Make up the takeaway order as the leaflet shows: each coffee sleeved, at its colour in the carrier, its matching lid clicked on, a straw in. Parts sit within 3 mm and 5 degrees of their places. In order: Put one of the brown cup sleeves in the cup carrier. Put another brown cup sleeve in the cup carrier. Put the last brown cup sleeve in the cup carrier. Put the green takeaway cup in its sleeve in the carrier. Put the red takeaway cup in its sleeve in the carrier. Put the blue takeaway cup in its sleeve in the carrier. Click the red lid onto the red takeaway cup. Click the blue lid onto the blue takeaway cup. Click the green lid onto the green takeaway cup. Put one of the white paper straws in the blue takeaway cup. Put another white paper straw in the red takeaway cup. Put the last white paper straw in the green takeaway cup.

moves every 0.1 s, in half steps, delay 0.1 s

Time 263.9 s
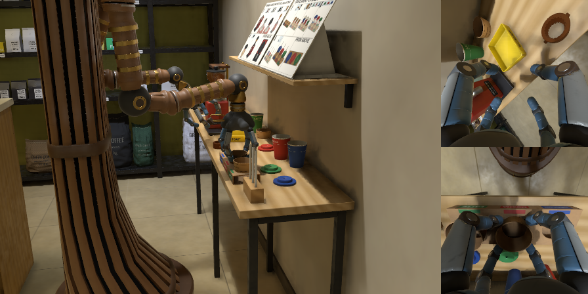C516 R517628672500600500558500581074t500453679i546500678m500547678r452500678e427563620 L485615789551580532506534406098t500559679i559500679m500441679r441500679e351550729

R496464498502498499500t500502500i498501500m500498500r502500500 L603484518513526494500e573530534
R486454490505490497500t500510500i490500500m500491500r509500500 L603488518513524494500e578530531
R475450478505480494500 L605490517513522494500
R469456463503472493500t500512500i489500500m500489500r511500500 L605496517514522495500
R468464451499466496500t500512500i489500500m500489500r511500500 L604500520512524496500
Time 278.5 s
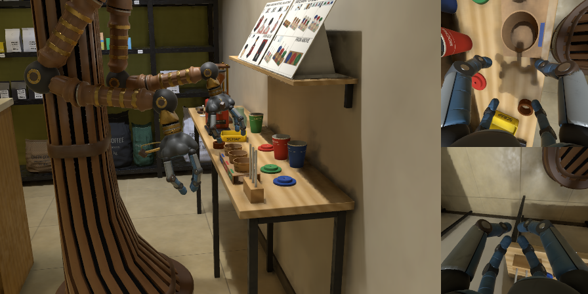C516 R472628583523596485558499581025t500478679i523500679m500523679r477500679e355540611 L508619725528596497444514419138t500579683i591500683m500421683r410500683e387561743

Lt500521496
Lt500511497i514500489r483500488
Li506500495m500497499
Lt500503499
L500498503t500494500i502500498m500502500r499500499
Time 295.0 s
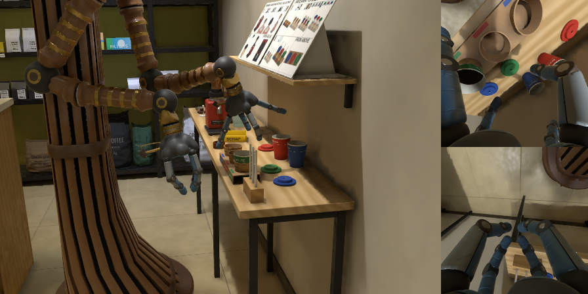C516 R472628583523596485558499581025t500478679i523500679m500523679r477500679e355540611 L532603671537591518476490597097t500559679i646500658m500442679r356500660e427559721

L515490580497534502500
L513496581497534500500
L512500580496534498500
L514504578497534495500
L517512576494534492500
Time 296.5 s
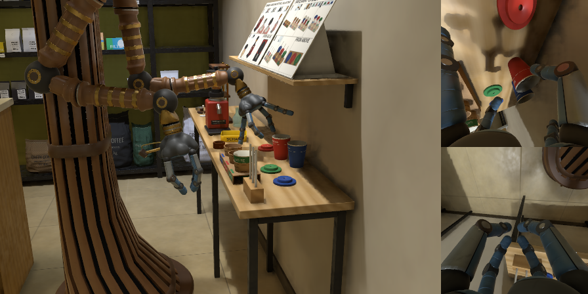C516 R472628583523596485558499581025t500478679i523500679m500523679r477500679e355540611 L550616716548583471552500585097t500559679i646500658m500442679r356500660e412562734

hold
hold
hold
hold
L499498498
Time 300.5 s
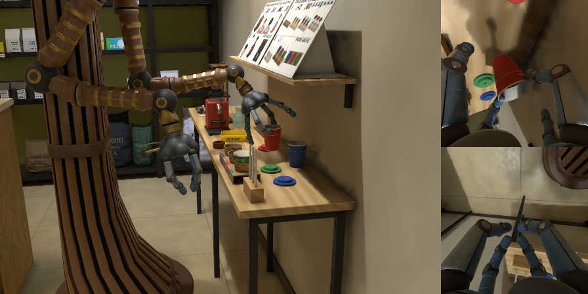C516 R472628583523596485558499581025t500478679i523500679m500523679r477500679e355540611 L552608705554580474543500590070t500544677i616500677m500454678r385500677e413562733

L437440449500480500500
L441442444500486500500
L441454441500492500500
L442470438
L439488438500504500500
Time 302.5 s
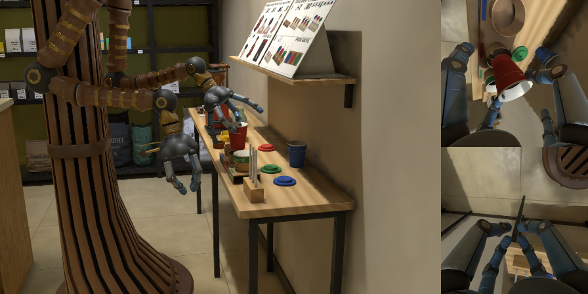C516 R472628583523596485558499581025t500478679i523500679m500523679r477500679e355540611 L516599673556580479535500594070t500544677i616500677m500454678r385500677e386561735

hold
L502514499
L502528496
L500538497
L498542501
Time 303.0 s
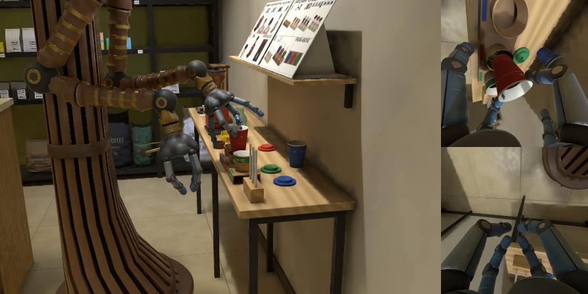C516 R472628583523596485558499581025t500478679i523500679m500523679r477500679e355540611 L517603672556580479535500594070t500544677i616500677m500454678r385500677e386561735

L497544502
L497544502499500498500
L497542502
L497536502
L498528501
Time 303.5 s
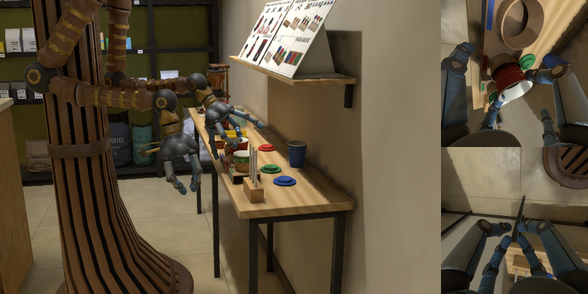C516 R472628583523596485558499581025t500478679i523500679m500523679r477500679e355540611 L517616672556580478535500594070t500544677i616500677m500454678r385500677e385561736

L498522501t500483493m499529488
L498516501
L498512501
L498506501
hold
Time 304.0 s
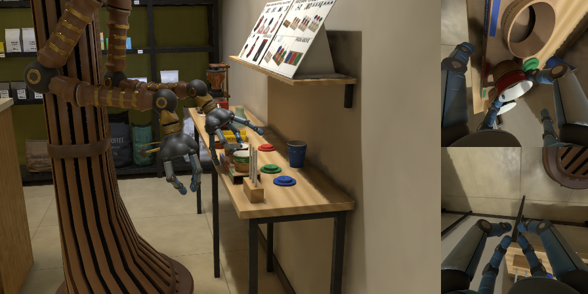C516 R472628583523596485558499581025t500478679i523500679m500523679r477500679e355540611 L517621672556580478535500594070t500544677i616500677m500454678r385500677e385561736

hold
L498500501t500491497m499515495
Lt500499500m500501500
Lt500501502m500499501
Lt500501502m500498501
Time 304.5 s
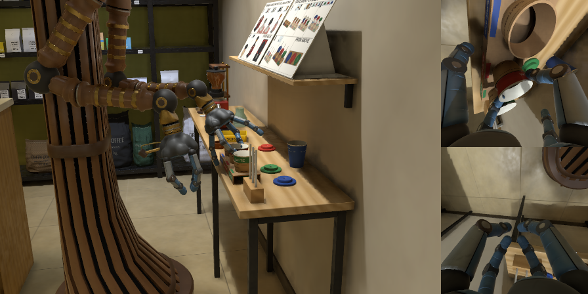C516 R472628583523596485558499581025t500478679i523500679m500523679r477500679e355540611 L516621673556580478535500594072t500546678i616500677m500453679r385500677e385561736

Lt500501501m500498500
Lt500502500m500498500
Lt500509500i513500494m500493500r487500494
Lt500509500i517500491m500493500r483500491
Li517500490r480500488
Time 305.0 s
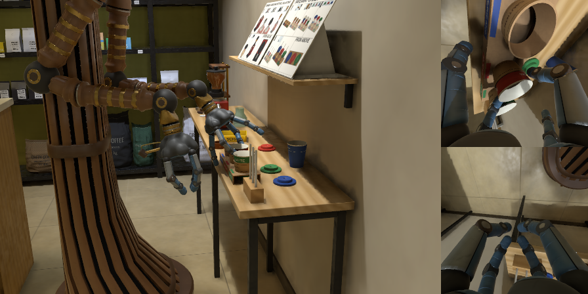C516 R472628583523596485558499581025t500478679i523500679m500523679r477500679e355540611 L516621673556580478535500594084t500552679i622500674m500448679r378500674e385561736

Li516500489r484500489
L498500501i514500489r486500490
Li510500492r491500493
Li506500495
Lr498500498
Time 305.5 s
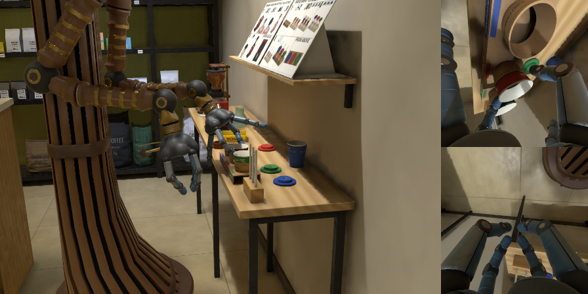C516 R472628583523596485558499581025t500478679i523500679m500523679r477500679e355540611 L516621673556580478535500594092t500556679i644500659m500444679r356500659e385561736

L498498501
Lr499500499
L498488501
L500474500
L505458504503502500500t500502500m500497500
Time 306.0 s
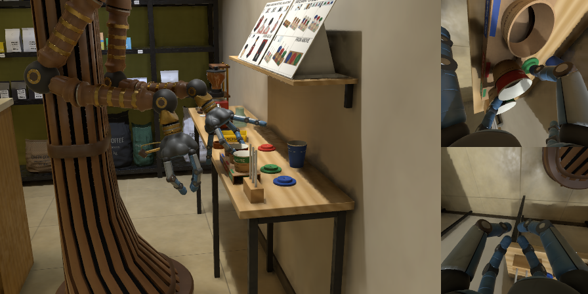C516 R472628583523596485558499581025t500478679i523500679m500523679r477500679e355540611 L516620673556580478535500594092t500556679i646500658m500444679r354500658e385561736

L515446514506506501500
L528438526510512503500
L545434539512520504500
L561438545514526502500
L572452550512526499500
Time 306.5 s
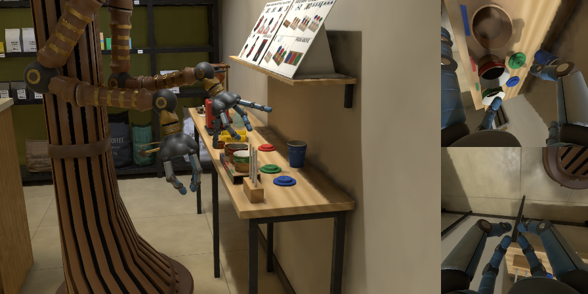C516 R472628583523596485558499581025t500478679i523500679m500523679r477500679e355540611 L522606678553582479544495590097t500558679i646500658m500442679r354500658e391562735

L578474548508526494500
L580500544503526490500
L580522537498522487500
L578544531494518485500
L573556524491516484500
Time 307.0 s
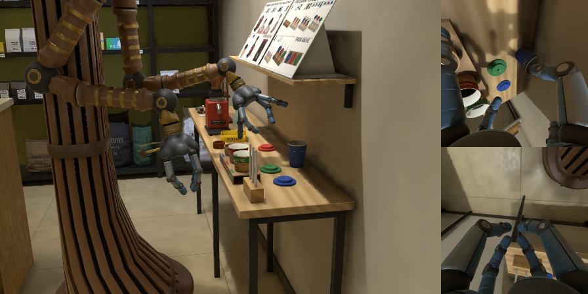C516 R472628583523596485558499581025t500478679i523500679m500523679r477500679e355540611 L546603690553579469565486575097t500558679i646500658m500442679r354500658e407563733

L567558519490514490500
L554550514490510497500
L539534510492508503500
L522518504495504503500
L507506503
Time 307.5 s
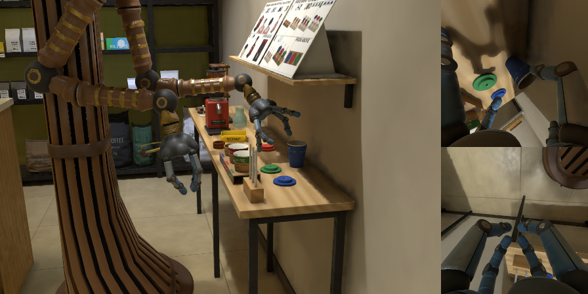C516 R472628583523596485558499581025t500478679i523500679m500523679r477500679e355540611 L562616693551574457573489567097t500558679i646500658m500442679r354500658e421561732

L498500501
hold
hold
hold
L510506503499502506500
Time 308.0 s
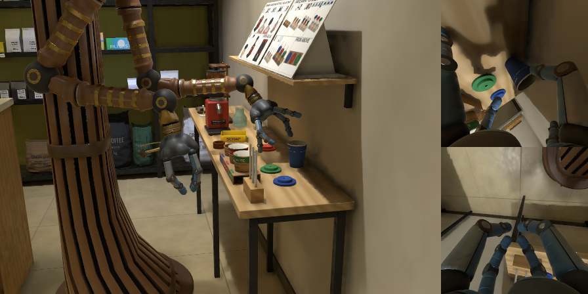C516 R472628583523596485558499581025t500478679i523500679m500523679r477500679e355540611 L562616693551574457573489568097t500558679i646500658m500442679r354500658e422561732

L521510502500506510500
L531510503499508516500
L536510499498508518500
L539506482499504513500
L535504466
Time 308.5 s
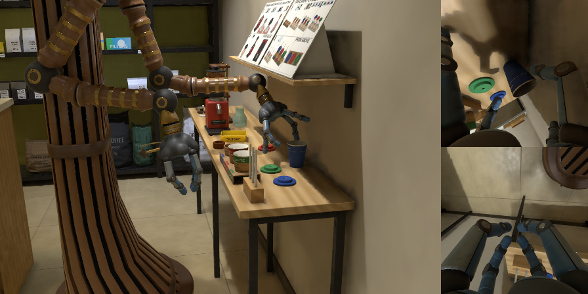C516 R472628583523596485558499581025t500478679i523500679m500523679r477500679e355540611 L569620693540579453577499564097t500558679i646500658m500442679r354500658e436558732

L530502462501500502500
L523502469t500496500m500503500
L517504479t500491500m500509500
L510506486t500487498m500513499
Lt500489496m500513496
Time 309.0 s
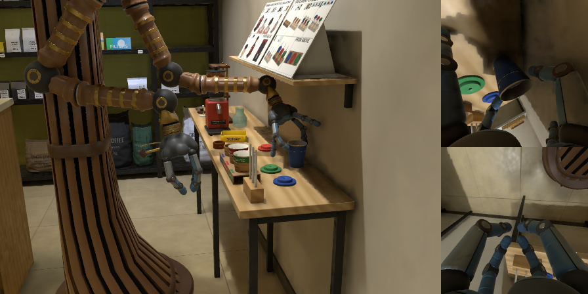C516 R472628583523596485558499581025t500478679i523500679m500523679r477500679e355540611 L577621684538580454577500564085t500552679i646500658m500447679r354500658e447554729

L497500500t500492498i498500502m500511497r502500502
Lt500484495i494500505m500524491r506500505
Lt500475491i493500506m500535485r507500506
Lt500479492i492500506m500530488r508500506
L498498501t500478489i492500506m499531488r508500506
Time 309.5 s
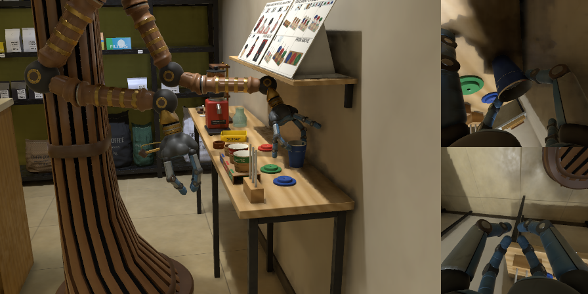C516 R472628583523596485558499581025t500478679i523500679m500523679r477500679e355540611 L577622684538580454577500564070t500544678i640500662m501455677r360500662e447553729

Lt500480490i492500506m499528490r508500506
L494492502500498500500t500481491i492500505m499527490r508500505
L488486501500494500500t500483492i492500505m499527490r508500505
L480490499500486500500t500484493i492500505m499527490r508500505
L473494500499478498500t500485494i492500505m499526491r508500505
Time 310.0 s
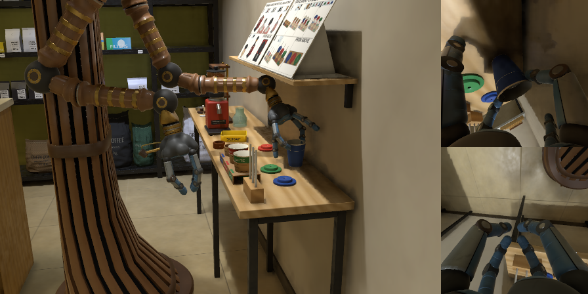C516 R472628583523596485558499581025t500478679i523500679m500523679r477500679e355540611 L576621684540580455575500566070t500543676i628500671m500453678r372500671e445554729

L462494502499470498500i492500504m499525491r508500504
L457490501500466500500t500485494i495500502
L452486502500464500500i496500501
L451480503500464500500i496500502r504500502
L451470507499466498500
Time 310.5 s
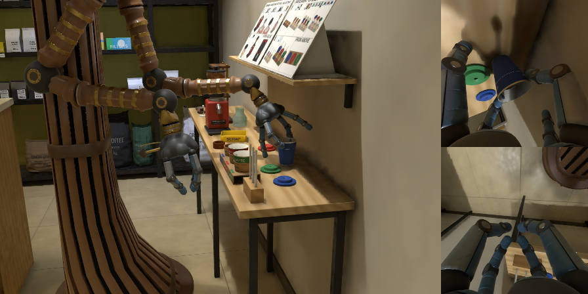C516 R472628583523596485558499581025t500478679i523500679m500523679r477500679e355540611 L567619684550580467554500584070t500544676i619500676m500453678r381500676e429559729

L450458508499470498500
L446440514500476500500
L441426517501480502500
L436426520500488500500
L428436523500494500500
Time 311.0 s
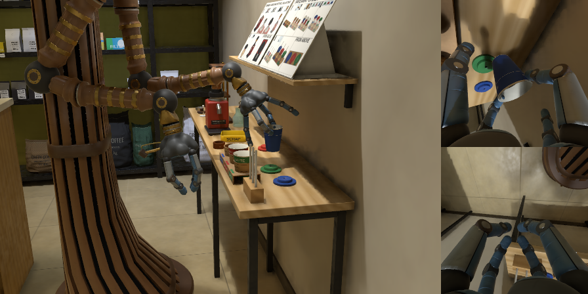C516 R472628583523596485558499581025t500478679i523500679m500523679r477500679e355540611 L552606688557580481530500595070t500544676i616500677m500453678r384500677e413562731

L418454526501500502500
L409470527501504502500
L403488529500506500500
L402500527500508500500
L411510523500508500500
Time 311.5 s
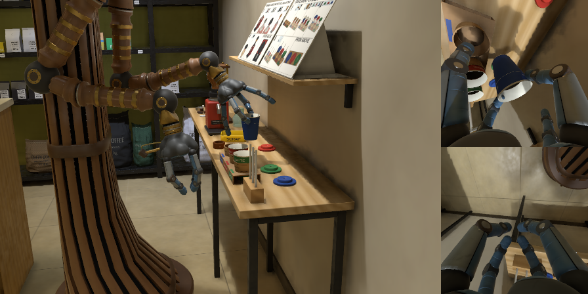C516 R472628583523596485558499581025t500478679i523500679m500523679r477500679e355540611 L527595695558580481530500595070t500544676i616500677m500453678r384500677e392562737

L425516518500508500500
L448518512500506500500
L469516507
L485510503501502502500
hold
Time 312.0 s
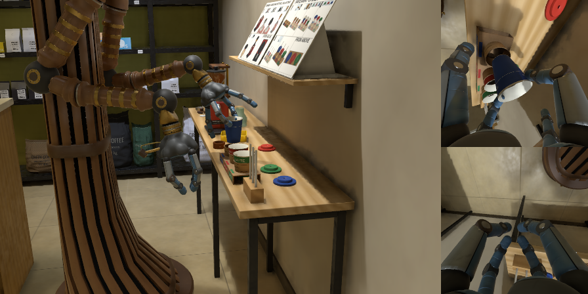C516 R472627583523596485558499581025t500478679i523500679m500523679r477500679e355540611 L512599699557580479535500594070t500544676i616500677m500453678r384500677e374559742

hold
hold
hold
hold
hold
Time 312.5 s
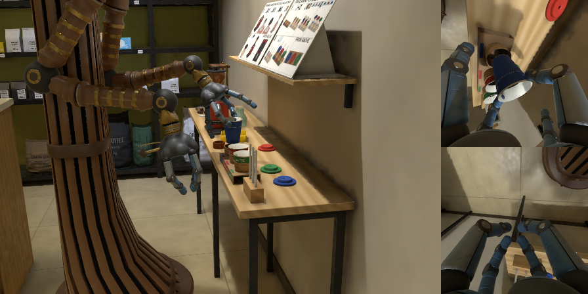C516 R472628583523596485558499581025t500478679i523500679m500523679r477500679e355540611 L512599699556580479535500594070t500544676i616500677m500453678r384500677e374559742

L500512500
L502528499
L502538499
L500542500
L498544501
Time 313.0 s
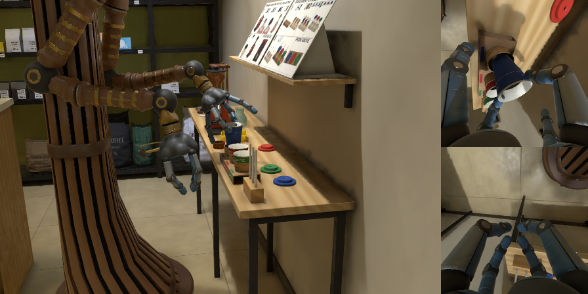C516 R472628583523596485558499581025t500478679i523500679m500523679r477500679e355540611 L512606698556580479535500594070t500544676i616500677m500453678r384500677e374559742

L498544501
L498542501t500486494m498525490
L498536501
L498528501
L498522501
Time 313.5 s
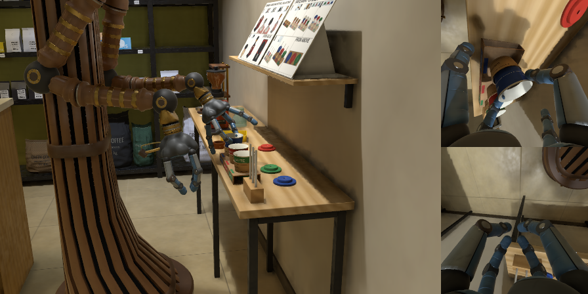C516 R472627583523596485558499581025t500478679i523500679m500523679r477500679e355540611 L512618698556580479535500594070t500544676i616500677m500454678r384500677e373558742

L498516501m499524491
L498514501t500486495m499523492
L498512501m500522492
Lt500487495m501521493
Lm502521493
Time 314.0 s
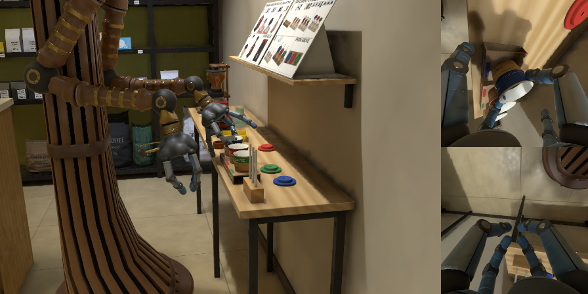C516 R472627583523596485558499581025t500478679i523500679m500523679r477500679e355540611 L512620698557580479536500593070t500544676i616500677m497455677r384500677e373558742

Lt500488496m503520494
L500500500500500500500
hold
hold
hold
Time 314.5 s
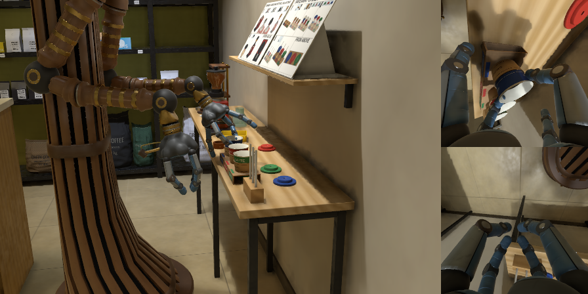C516 R472628583523596485558499581025t500478679i523500679m500523679r477500679e355540611 L512620698557580478536500593070t500545677i616500677m498455678r384500677e373558742

hold
L500498500
hold
hold
hold
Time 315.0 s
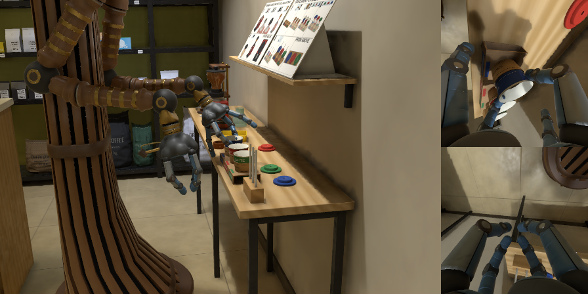C516 R472628583523596485558499581025t500478679i523500679m500523679r477500679e355540611 L512620698557580478536500593070t500545677i616500677m499455678r384500677e373558742

L498500501
L498498501
hold
hold
hold
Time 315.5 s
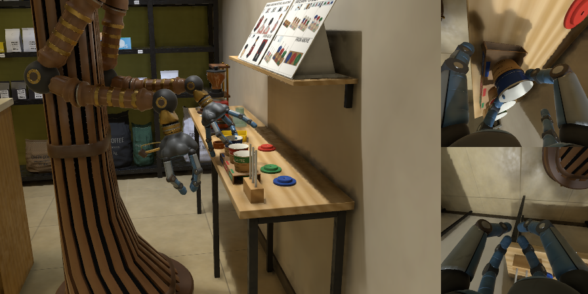C516 R472627583523596485558499581025t500478679i523500679m500523679r477500679e355540611 L512620698556580478536500593070t500545677i616500677m500455678r384500677e373558742

L500502500t500492497m501513496
L501508502t500498499m500503499
L501512502t500501501m500499501
Lt500502502m500499501
Lt500502502m500498501
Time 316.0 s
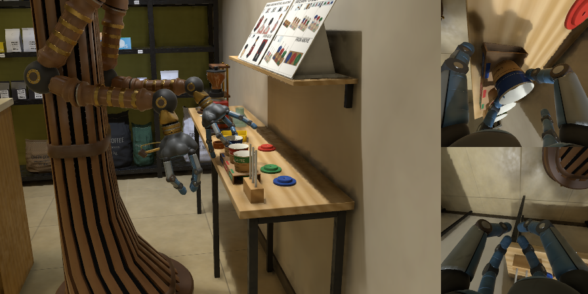C516 R472627583523596485558499581025t500478679i523500679m500523679r477500679e355540611 L512621698557580478536500593073t500546677i616500677m499453678r384500677e373558742

Lt500503501m500498500
Lt500506501i509500496m500494500r491500496
Lt500508500i517500491m500492500r483500491
Li517500490r483500490
Li514500490r486500491
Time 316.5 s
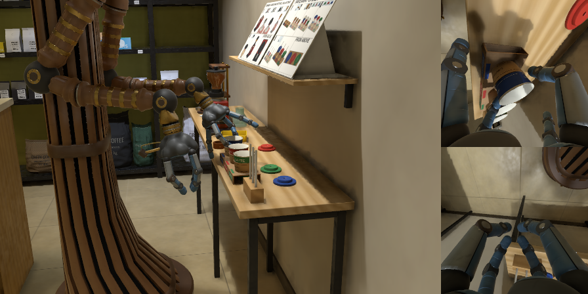C516 R472627583523596485558499581025t500478679i523500679m500523679r477500679e355540611 L513621699557580479536500593088t500554679i627500672m500446679r373500672e373558742

Li512500491r488500491
Li512500491r489500491
Lr495500495
Li505500496r495500496
Lr495500496
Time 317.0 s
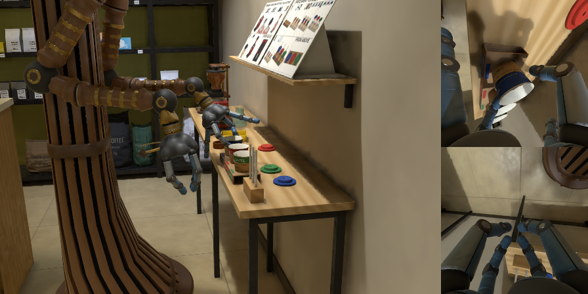C516 R472627583523596485558499581025t500478679i523500679m500523679r477500679e355540611 L513621698557580479536500593092t500556679i645500659m500444679r361500663e373558742

Lr492500493
L498492501r496500496
L498478501r498500498
L500466503498498501500
L503464508493494505500
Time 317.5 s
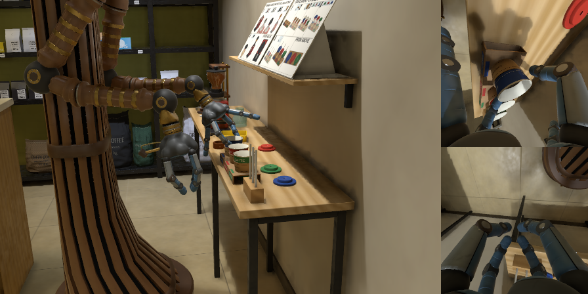C516 R472627583523596485558499581025t500478679i523500679m500523679r477500679e355540611 L512618699557580478535500594092t500556679i646500658m500444679r354500658e373558742

L509470516487490506500t500496500m500504500
L513478525481484508500t500491500m500510500
L516482533477480509500t500488497m500512497
L518486539476478512500t500488492m500512492
L520492542476476514500t500495499m500508498r501500501
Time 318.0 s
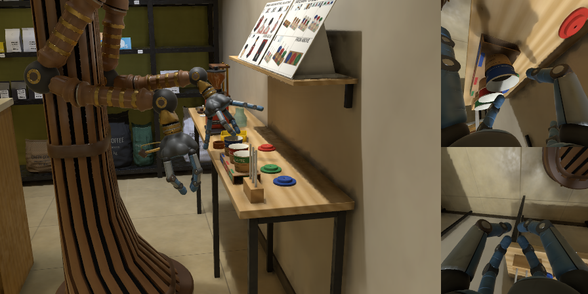C516 R472627583523596485558499581025t500478679i523500679m500523679r477500679e355540611 L515611705554580474521517596071t500545677i646500658m500454677r354500658e375559741

L521498547476476514500t500500499m500501499r500501500
L520502549478476513500t500496498m500505498r501500500
L522508553479476515500t500485491i497500503m500519490r505500504
L525514556479476515500t500501500i498500502m500498500r501500501
L529516558480476517500t500500499i500500499m500501499r499500499
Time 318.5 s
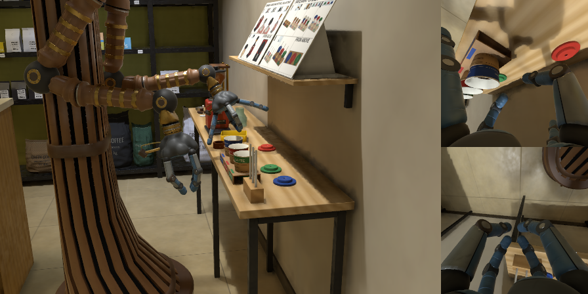C516 R472627583523596485558499581025t500478679i523500679m500523679r477500679e355540611 L522612718550581468495540592044t500533669i645500659m500469669r357500660e382561738

L527520559483474517500t500507501i502500498m500491501r497500497
L529524558483474517500r498500498
L529528555485474518500i505500496
L532528553487474519500
L533532550489472520500i502500498
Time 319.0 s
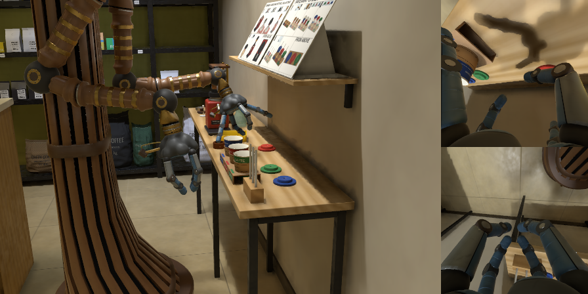C516 R472627583523596485558499581025t500478679i523500679m500523679r477500679e355540611 L530619733544583465466551579059t500540671i645500659m500461670r354500657e395562737

L532534546492472523500
L533534540494474523500
L535534532499474523500
L534532525503474525500
L534526520506474525500
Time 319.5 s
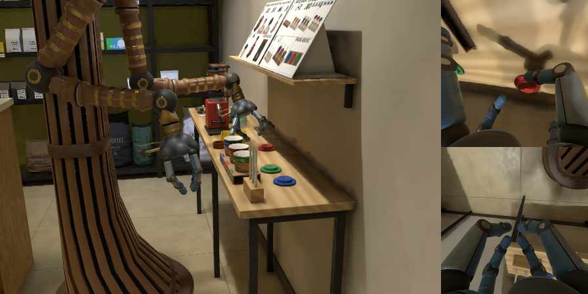C516 R472627583523596485558499581025t500478679i523500679m500523679r477500679e355540611 L539629745534589470437545563060t500540671i646500658m500460670r354500657e413562737

L533520516507474524500
L531514510512476524500
L531508505514478524500
L530506501516478526500
L529504499517478525500
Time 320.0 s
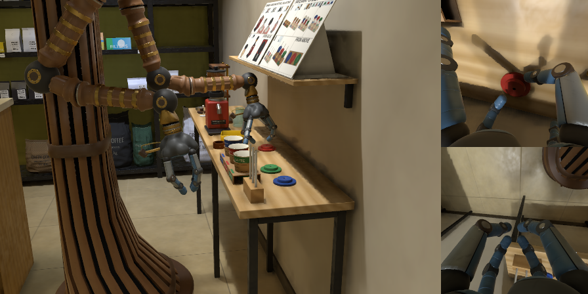C516 R472627583523596485558499581025t500478679i523500679m500523679r477500679e355540611 L548635748517597484416523548060t500540671i646500658m500460670r354500657e432559737

L528502498519480523500
L525502497518484519500
L518504497514488512500
L507504500509492509500
L503500500
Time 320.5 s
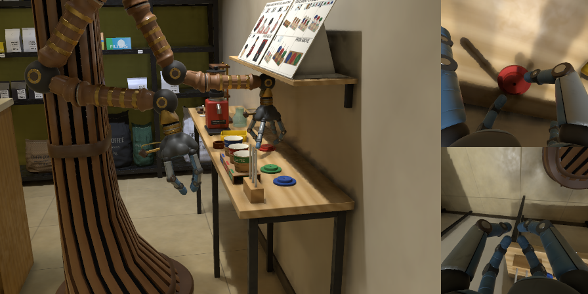C516 R472628583523596485558499581025t500478679i523500679m500523679r477500679e355540611 L554637748501600499407501536060t500540671i646500658m500460670r354500657e450552735

hold
hold
hold
hold
L497500500
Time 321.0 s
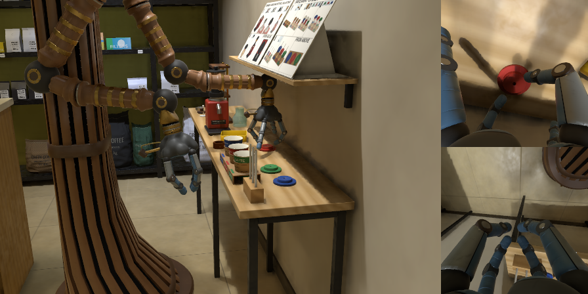C516 R472628583523596485558499581025t500478679i523500679m500523679r477500679e355540611 L554637748500600500406500535060t500540671i646500658m500460670r354500657e452551734

hold
L497498500
hold
hold
L497508500
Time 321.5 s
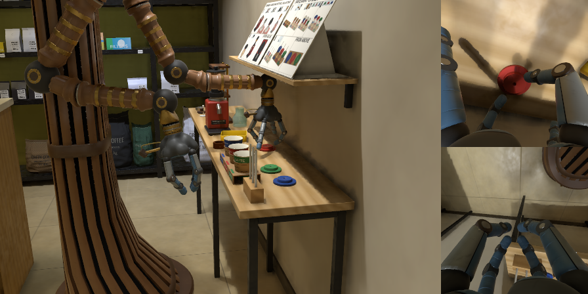C516 R472628583523596485558499581025t500478679i523500679m500523679r477500679e355540611 L554637748500600500406500535060t500540671i646500658m500460670r354500657e452552734

L497518500
L498520501
L498516501t500498498m500503496
L498510501t500494493m500505493
L497508500m500505493
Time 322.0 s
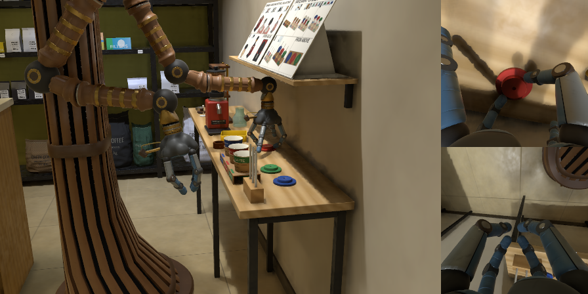C516 R472628583523596485558499581025t500478679i523500679m500523679r477500679e355540611 L554641748500600500406500535056t500538669i646500658m500462668r354500657e452551734

L498506501m500499501
L498502501t500499502m500502500r501500501
Lt500500504i495500504m500506499r504500503
Lt500499503i493500506m500508497r506500505
Lt500497499i492500506m500510494r507500506
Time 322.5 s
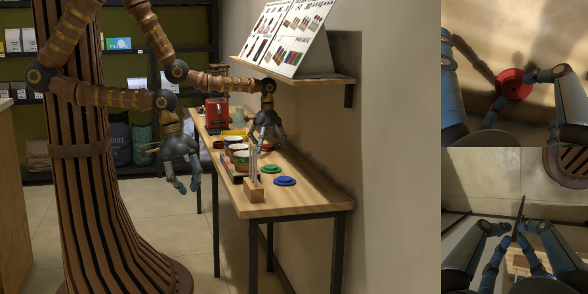C516 R472628583523596485558499581025t500478679i523500679m500523679r477500679e355540611 L554642748500600500406500535052t500536667i643500660m500464666r357500659e453551735

L497502500t500497498i492500506m500507495r506500505
Li492500506r507500505
L497500500i493500505m501505498r507500505
L497498500
Lr504500503
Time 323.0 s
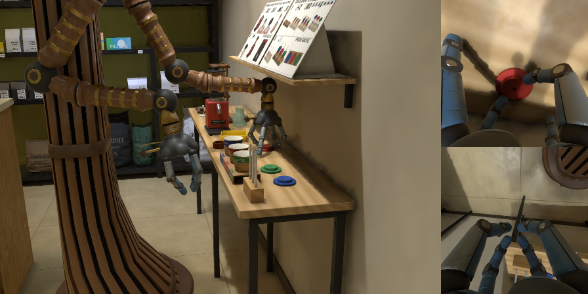C516 R472628583523596485558499581025t500478679i523500679m500523679r477500679e355540611 L554642748500600500406500535050t500536667i632500669m500466664r367500667e453551734

Lt500496498m500505497
hold
hold
L498494501t500495497i499500501r501500501
L498490501i497500502m499506497r504500502
